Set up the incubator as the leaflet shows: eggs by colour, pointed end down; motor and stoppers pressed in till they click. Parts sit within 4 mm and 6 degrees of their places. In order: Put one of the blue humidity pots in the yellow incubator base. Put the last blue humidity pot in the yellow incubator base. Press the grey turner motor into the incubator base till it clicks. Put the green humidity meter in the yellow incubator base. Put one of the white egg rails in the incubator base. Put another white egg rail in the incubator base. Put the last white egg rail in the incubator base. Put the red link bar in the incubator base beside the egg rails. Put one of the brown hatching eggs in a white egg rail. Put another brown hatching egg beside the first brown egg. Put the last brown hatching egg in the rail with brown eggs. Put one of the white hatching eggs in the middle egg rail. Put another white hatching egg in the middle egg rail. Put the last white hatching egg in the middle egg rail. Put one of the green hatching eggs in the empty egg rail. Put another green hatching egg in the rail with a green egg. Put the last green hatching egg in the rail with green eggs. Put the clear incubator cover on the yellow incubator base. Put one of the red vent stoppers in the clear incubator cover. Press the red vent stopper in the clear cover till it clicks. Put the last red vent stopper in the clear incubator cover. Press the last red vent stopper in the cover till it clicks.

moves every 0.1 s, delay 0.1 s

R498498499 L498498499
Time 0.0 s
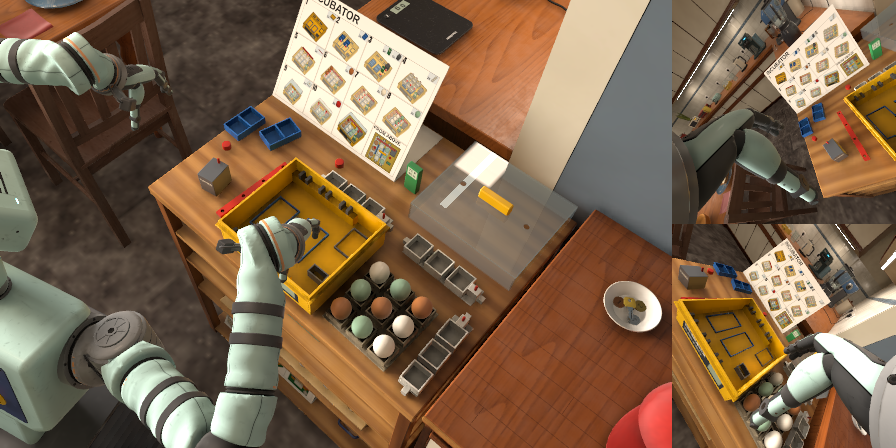C557 R483725380500600500544500590080t513490603i518589604m503590605e463706290 L415702444500600500456500410081t513510603i518411604m503410605e333676437

R498496499e498494500 L498496499
R498489498e493481497 L497489498e499490495
R498481497501500499500e490470495 L497481497501500499500e498481491
R497476497e492464496 L497475496e498477490
R497473498e495464499 L497473497e500476490
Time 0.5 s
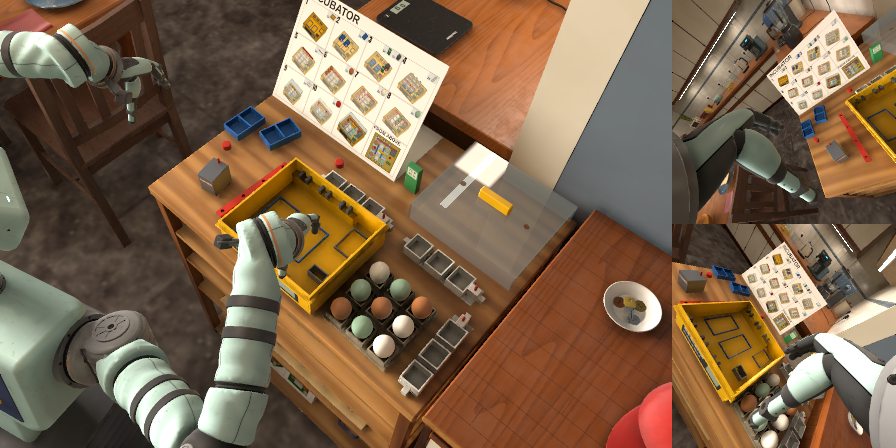C557 R483720380500600500544500590080t513490603i518589604m503590605e460699289 L415696444500600501456501410081t513510603i518411604m503410605e332671434

R499474499e498467500 L498475499e501478491
R499478501e500472500 L499479501e501481494
R499480501e501474500 L499481501e501482495
R499479500e500475499 L499480501e501481495
R498479499e501475499 L498479500e501481494
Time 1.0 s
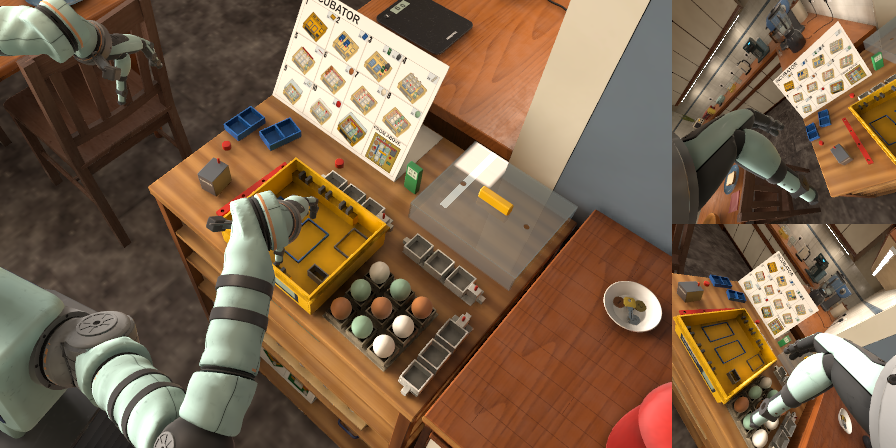C557 R483707379500600500544500590080t513490603i518589604m503590605e458681288 L415683443500600500456500410081t513510603i518411604m503410605e331658430

R498478500e502476500 L498479499e501481495
R499479500e502477501 L499480500e502482496
R499481500e502478501 L499482501e502483496
R499481501e502478501 L499482501e502484496
R499481501500500500500e502478501 L499481501500500500500e502484497
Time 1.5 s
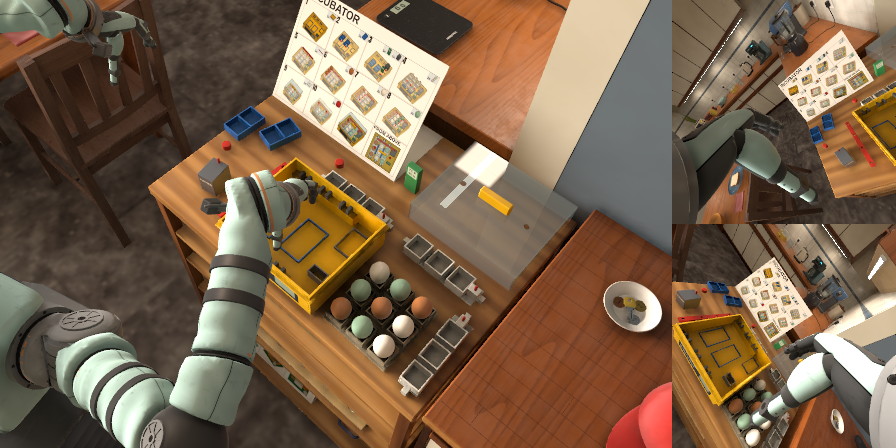C557 R483696379500600500544500590080t513490603i518589604m503590605e458668287 L415673444500600501456501410081t513510603i518411604m503410605e331647427

R499484501e502478501 L499484501e502485498
R499490501500500500500e501481501 L499491501e502489500
Re500490501 L498497501499500500500
hold
L499498500
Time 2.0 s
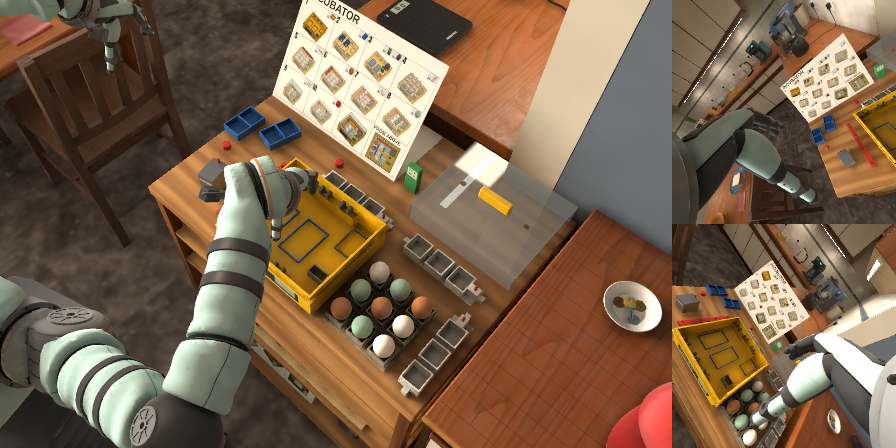C557 R483691380500600500544500590080t513490603i518589604m503590605e458657287 L415668444500600499455499410081t513510603i518411604m503410605e331641426

L499497499
hold
B501499499
B504492493
B509480484
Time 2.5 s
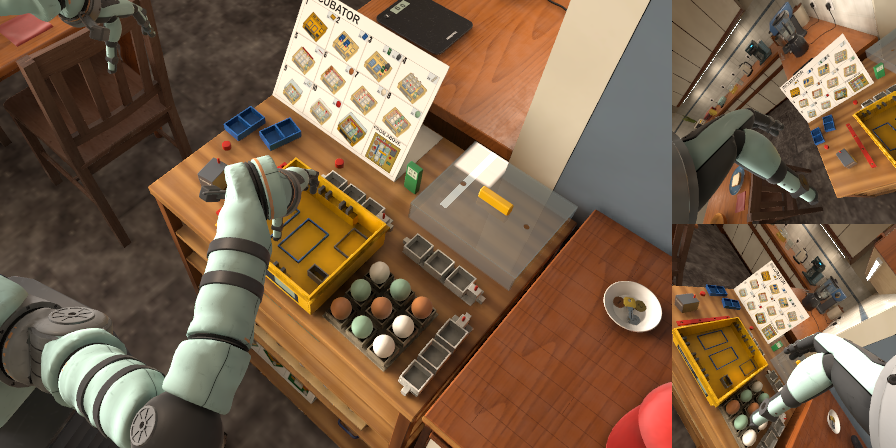C557 R483691379500600500545500589080t513490603i518589604m503590605e459657286 L417667444500600499455500411081t513510603i518411604m503410605e334641426

B515468474
B520458466
B523451460
B525447456
B526446455
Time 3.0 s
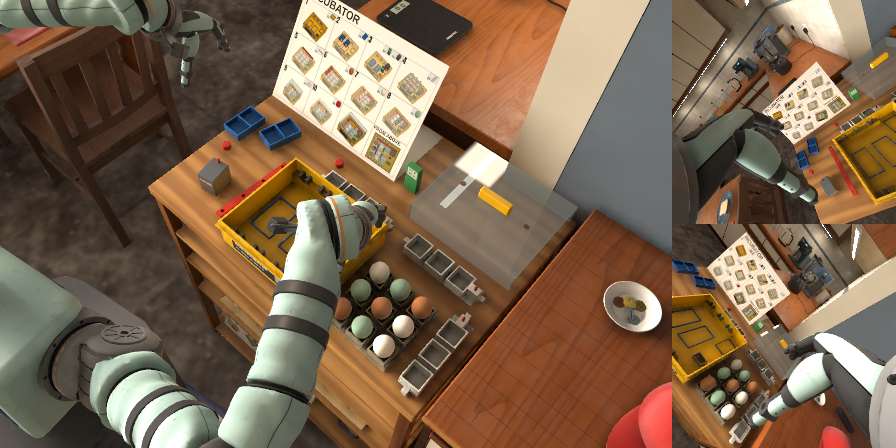C557 R511692362500600500555500583080t513490603i518589604m503590605e473658275 L453668434500600499445499417081t513510603i518411604m503410605e362641426

B524448457
B522453461
B518461468
B514471477
B508483486
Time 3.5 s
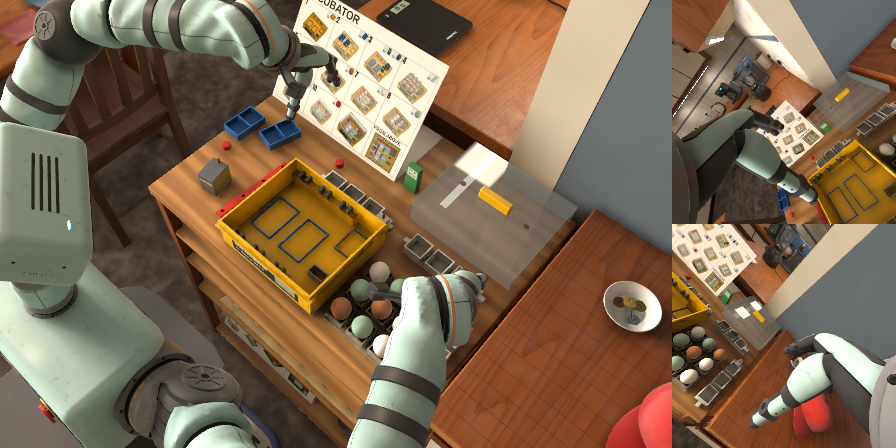C557 R541692336500600500567500575080t513490603i518589604m503590605e490657255 L493668416499600500433499426081t513510603i518411604m503410605e403640422

hold
L491497503500500499500
hold
L499499499
hold
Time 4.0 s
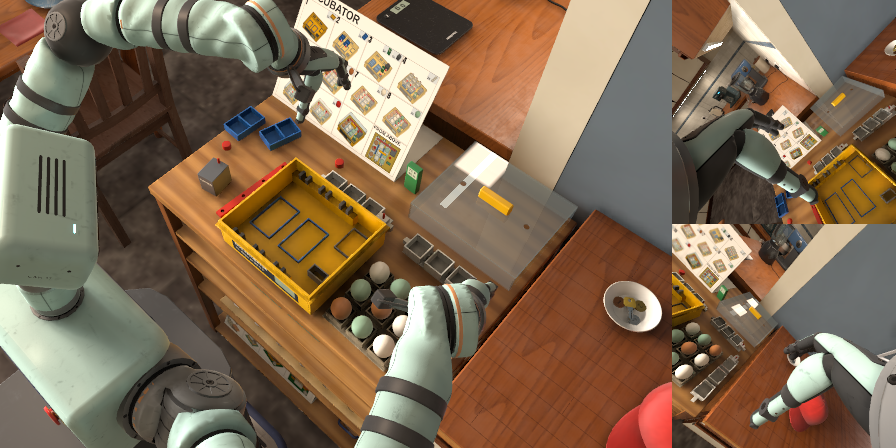C557 R541690334500600500568500574080t513490603i518589604m503590605e493657251 L494667415501600500432500427081t513510603i518411604m503410605e410640421

hold
hold
hold
hold
L490498510
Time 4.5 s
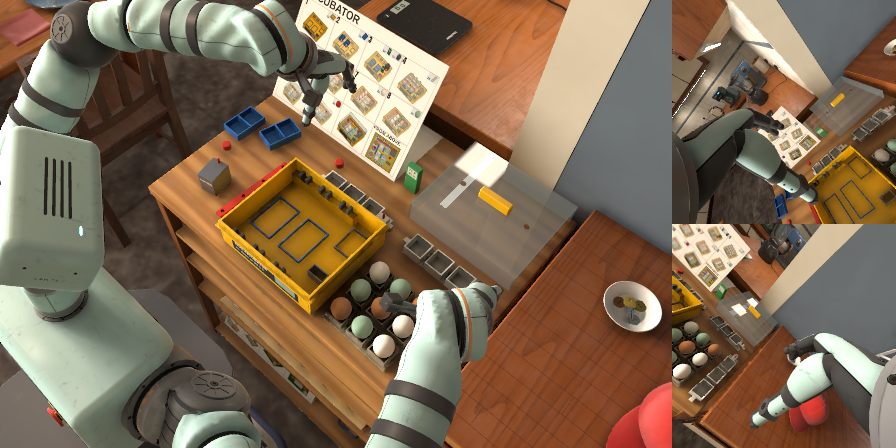C557 R543691333500600500568500574080t513490603i518589604m503590605e493657251 L496668414500600500432500427081t513510603i518411604m503410605e410641420

R499499500 L486499520t500499500
L480500530i500501500m500501500
L474500539t500501500i500501500m500501500
L470498543500501500500t500499500m500502500
L469498544i500501501
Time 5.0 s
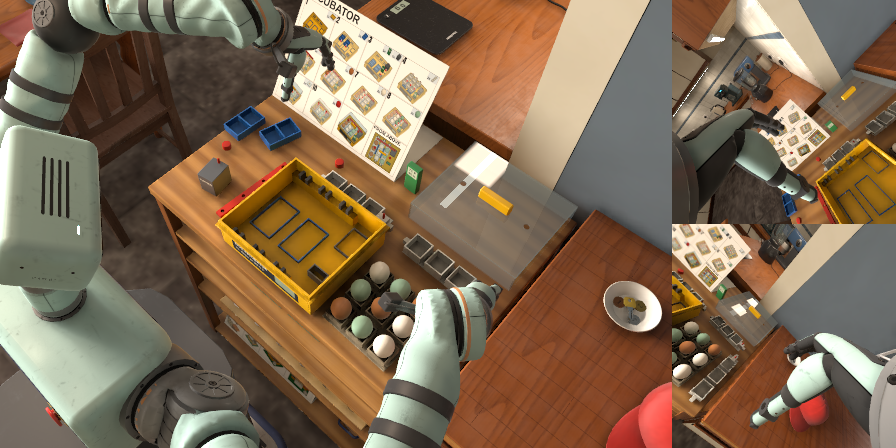C557 R543691334500600500568500574080t513490603i518589604m503590605e493658251 L485668432500600500431500427081t513510603i518412604m503411605e398643433

L469498544
L470498543t500499501m500502500
L471499543m500501500
L471499543t500499501i500501500m500502500
L470499544500501501500m500501500
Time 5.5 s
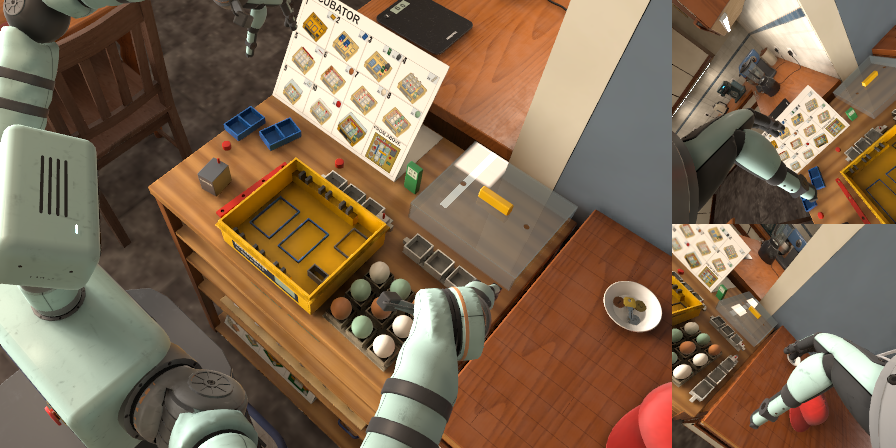C557 R543691333500600500568500574080t513490603i518589604m503590605e493658251 L471668454501600500431500427081t513508604i518413605m503413605e386648442

L469499544t500498500i500501500
L469498544i500501500m500501500
L470499543t500499500
L470499543i500501500m500502500
L470500543t500498500i500501500m500501500
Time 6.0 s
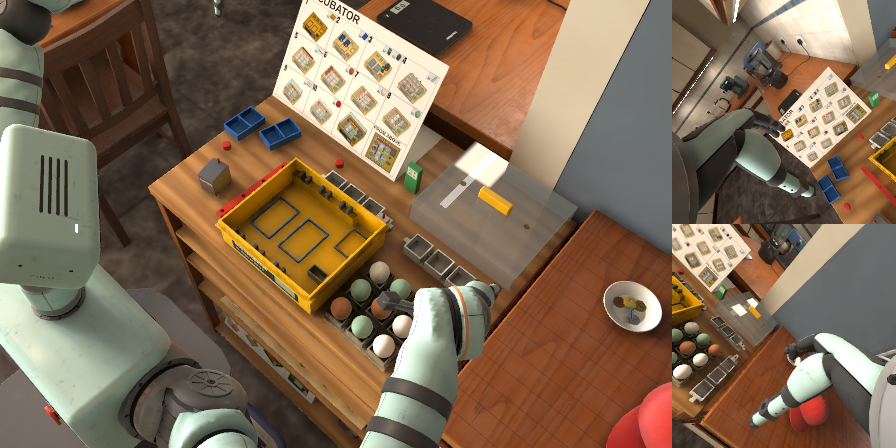C557 R543691334500600500568500574080t513490603i518589604m503590605e493658251 L455668479500600499430499428078t513506604i518415605m503415605e374655448

L471505543501501500500t500499500i500501500m500501500
L472511542t500499500
L474521537t500499500i500501500m500502500
L478531532i500502500
L484539524m500502500
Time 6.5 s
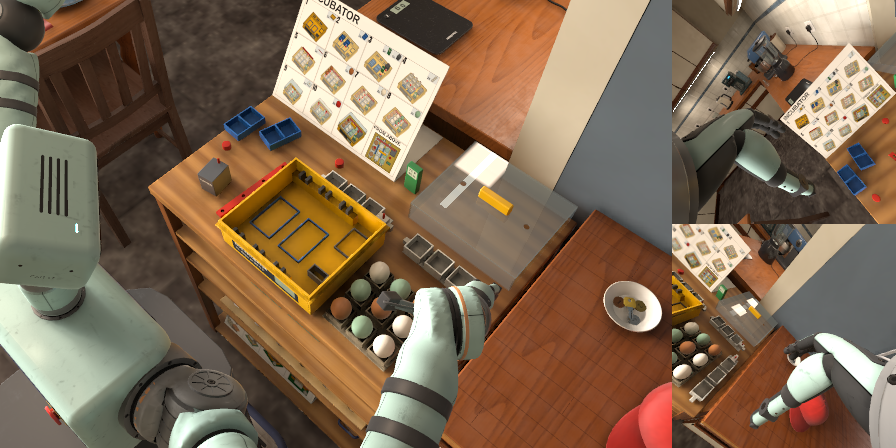C557 R543691334500600500568500574080t513490603i518589604m503590605e493658251 L441676502500600500430500429075t513504604i518417605m503417605e367662452

L489545514500501499500t500499500m500501500e482518505
L494549507m500501500
L497550502i500501500
L499550499t500499500m500502500
L499551499t500498500i500502500m500502500
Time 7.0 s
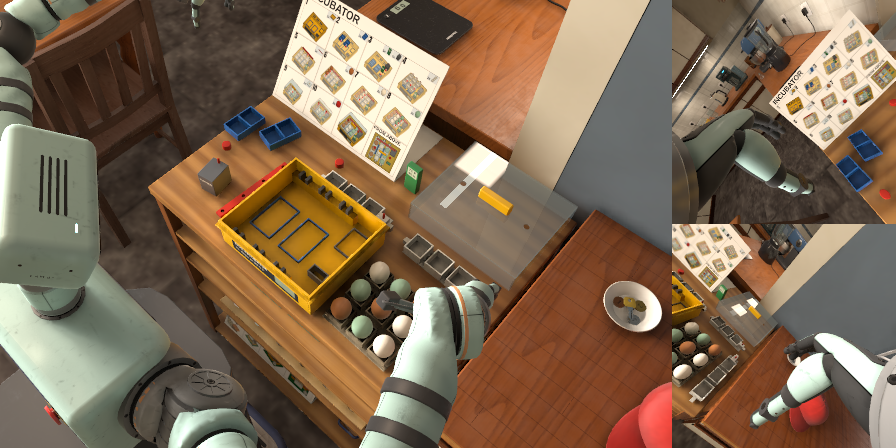C557 R543691334500600500568500574080t513490603i518589604m503590605e493658251 L437703508500600500429500429072t513503604i518419605m504418605e358673455

L499551499t500495500i500503500
L499551499500501500500t499499500i500501500
L499551499t499500500m500501500
L499551499t499500500i500501500m500502500
L499551499t500499500i500501500e502519503
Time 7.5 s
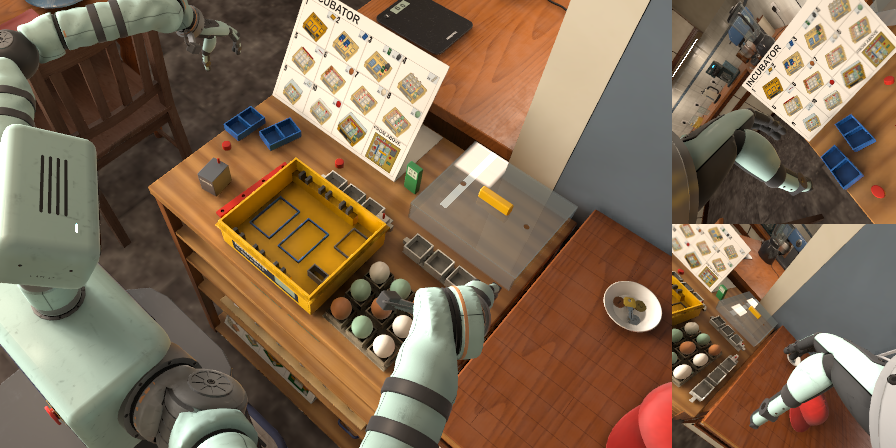C557 R543691334500600500568500574080t513490603i518589604m503590605e493658251 L437732508500600500428500430067t513501604i518421605m504420605e355683457

L500550499t500498500m500502500e505518503
L500550499500501500500i500501500e507521503
L499550499e506524502
L499545499m500501500e508523502
L499539499t500499500i500501500e508520501
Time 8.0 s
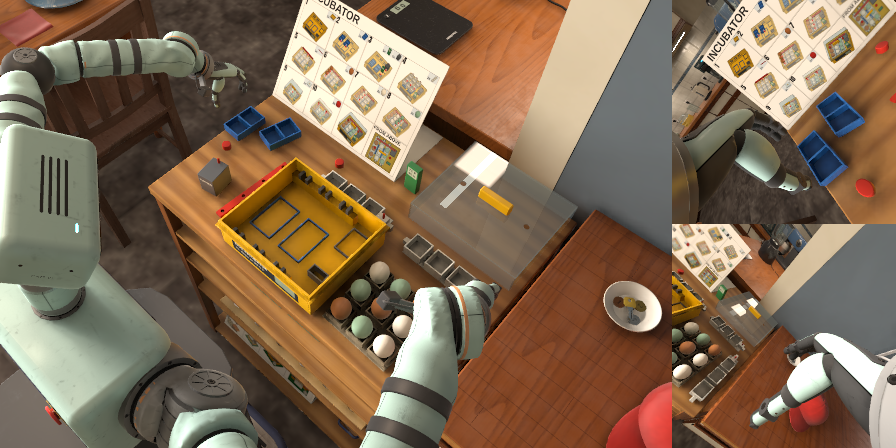C557 R543691334500600500568500574080t513490603i518589604m503590605e493658251 L438761508500600499428499431064t513499604i517423605m504422605e357695459

L499529499e506514500
L499520499
L499509499
L500501499
hold
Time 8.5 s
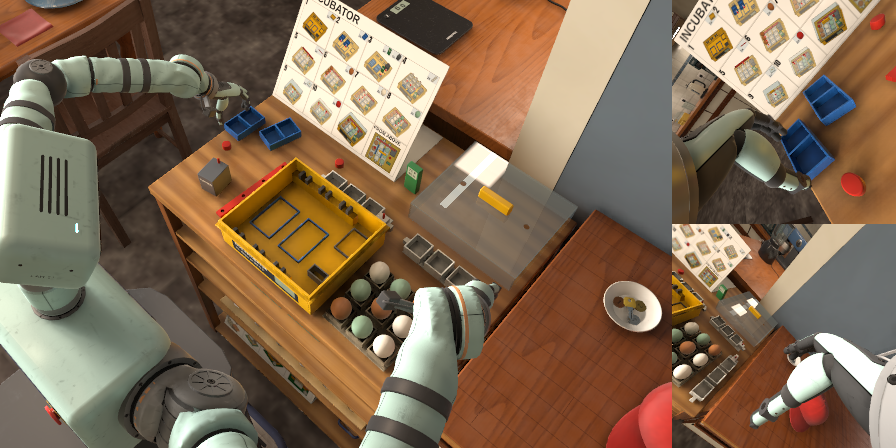C557 R543691334500600500568500574080t513490603i518589604m503590605e493658251 L437773508500600500428500431062t513498604i517423605m504423605e360702459

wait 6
L499497499
hold
L499497499
hold
hold
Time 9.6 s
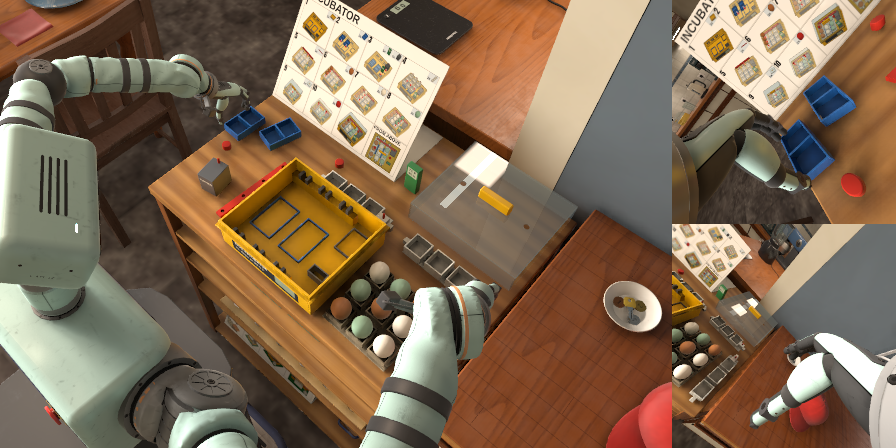C557 R543691334500600500568500574080t513490603i518589604m503590605e493658251 L437773508500600500428500431062t513498604i517423605m504423605e360702459

L500506499
L501513499
L501518500501501499500
L501520500
L500515499500500500500
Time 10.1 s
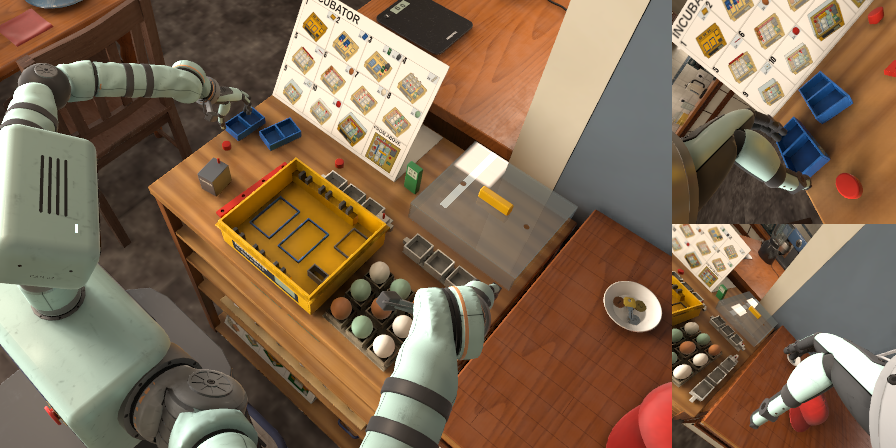C557 R543691334500600500568500574080t513490603i518589604m503590605e493658251 L438780508501600500427501431062t513498604i517423605m504423605e362706459

L499509499
L499504499
hold
hold
Lt500497500i500503500m500503500
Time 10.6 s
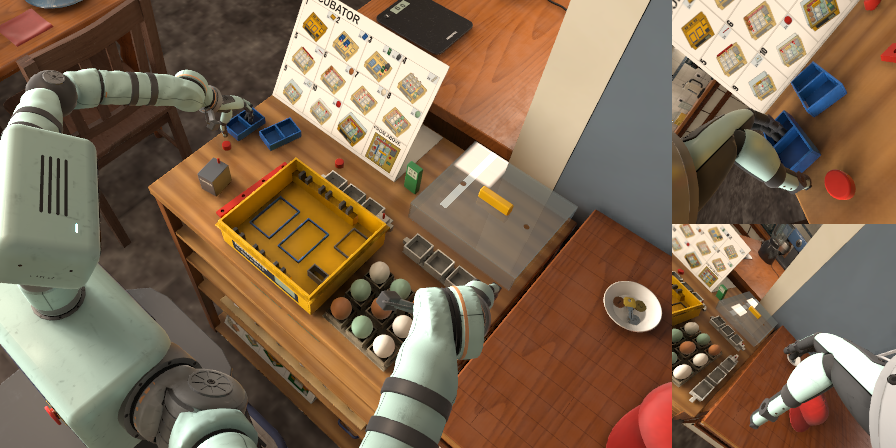C557 R543691334500600500568500574080t513490603i518589604m503590605e493657251 L438784508500600500427500431062t513498604i517423605m504423605e363708459

Lt500491500i500509500m500508500
Lt500488500i500513500m500512500
Lt500488500i500511500m500512500
Lt500496500i500502500m500501500
Lt501491499i500504499m500500499
Lt501485498i500507499m500501499
Li500509499m500503499
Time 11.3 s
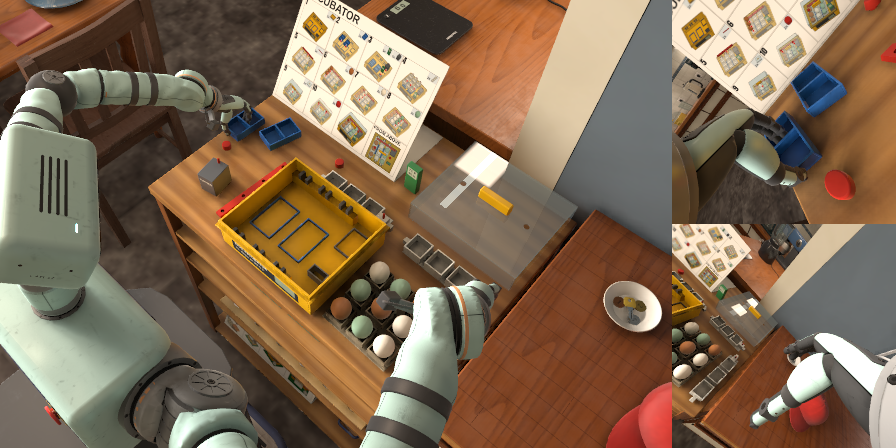C557 R543691334500600500568500574080t513490603i518589604m503590605e493658251 L438784508500600500427500431044t513488605i518433605m504432605e363708459

L500497499t501485498i500511499m500506499
L500489499i500512499m500507499
L499478500
L499465499500499501500
L499453498
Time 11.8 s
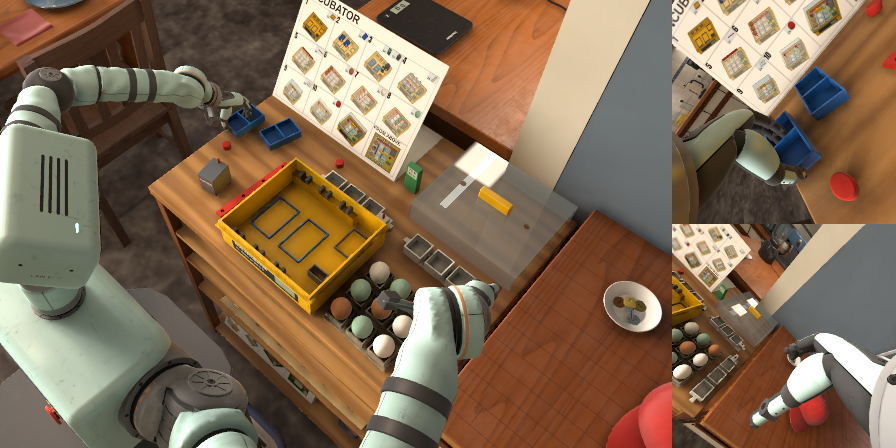C557 R543691334500600500568500574080t513490603i518589604m503590605e493658251 L438779508500600500427500431042t513488605i518434605m504433605e362706459

L500448496501499501500
L503450491501499502500
L508465474500499502500
L514483457499499502500e499486499
L516493450500499502500e504490500
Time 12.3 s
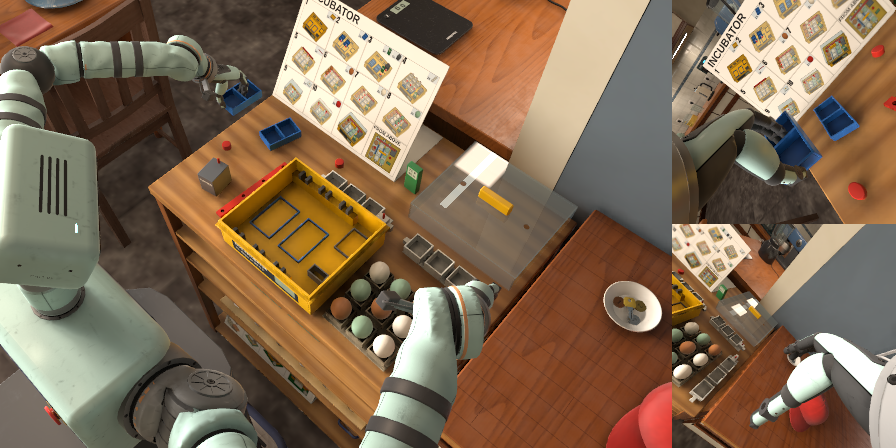C557 R543691334500600500568500574080t513490603i518589604m503590605e493658251 L441755500498600501429499430042t513488605i518434605m504433605e357692459

L517497448e509494501
L517499447500499502500
L516499447
L516498448500499502500
L516499448
